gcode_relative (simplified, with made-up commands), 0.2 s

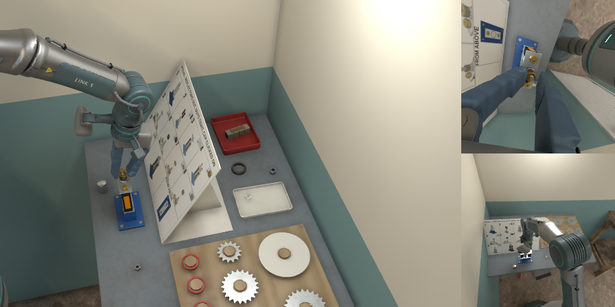R 417 315 173, -23 -10 -97, -89 -38 25, 21. Base. Camera 767 -478 1145, -6 68 -73, 99 13 4

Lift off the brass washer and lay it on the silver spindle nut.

G91 G1 X0.1 Y0.1 Z-4.5
